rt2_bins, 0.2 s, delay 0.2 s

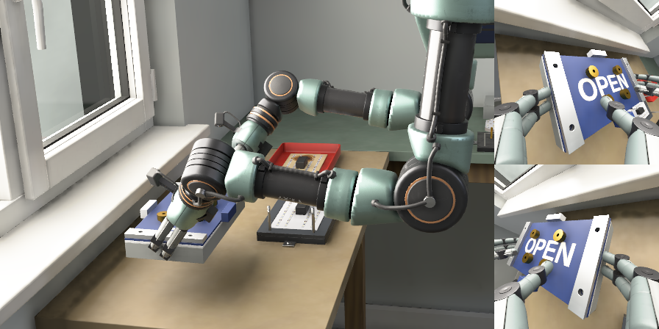R 523 -74 137, 48 57 -67, 34 -82 -46, 70, tips 0 -44 145, 12 44 146, -12 44 146. L 524 132 137, 48 -58 -66, -34 -81 47, 72, tips 0 44 146, 12 -44 146, -12 -45 146. Base. Camera 44 1346 664, 26 -91 -31, -96 -26 -5

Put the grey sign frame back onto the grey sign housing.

0 128 127 128 129 128 128 143 128 128 128 128 127 127 128 127 128 128 127 128 129 128 128 142 128 128 128 128 128 128 128 129 128 124 87 128
